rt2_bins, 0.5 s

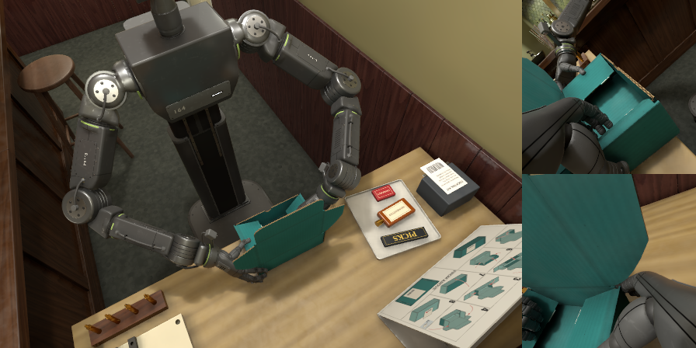R 505 -56 911, -17 87 -46, 95 2 -32, 81, tips 15 -3 104, 19 92 103, 3 101 103, -13 108 94, -29 98 78. L 479 134 892, 0 -4 -100, 2 100 -4, 46, tips 13 -15 104, 18 -73 106, 3 -73 105, -11 -72 102, -23 -71 92. Base. Camera 887 -135 1818, -55 20 -81, 47 88 -10

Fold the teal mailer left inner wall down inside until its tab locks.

0 128 128 128 128 128 128 26 128 128 128 128 128 128 128 128 128 128 128 128 128 128 128 128 133 126 131 127 128 148 128 124 128 128 131 128 128 130 128 128 129 128 128 131 128 128 128 128
